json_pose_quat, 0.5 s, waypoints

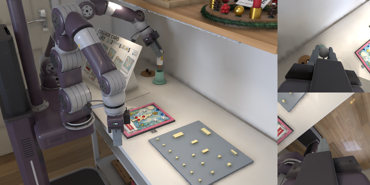R 116 -449 898, 1 1 -100, -42 -91 -1, 0. L 605 45 950, 39 -40 -83, -71 -70 1, 31. Base. Camera -173 -1141 1495, 42 77 -48, 87 -49 -3
{"right": {"position": [0.116, -0.449, 0.898], "rotation": [0.004, -0.977, 0.215, -0.005], "gripper": 0.000}, "left": {"position": [0.605, 0.045, 0.950], "rotation": [0.115, 0.883, -0.369, 0.267], "gripper": 0.031}, "base": [0.000, 0.000, 0.000]}

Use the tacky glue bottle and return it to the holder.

{"right": {"position": [0.115, -0.449, 0.898], "rotation": [0.000, -0.977, 0.213, 0.001]}, "left": {"position": [0.604, 0.044, 0.941], "gripper": 0.028}, "base": [0.000, 0.000, 0.001]}
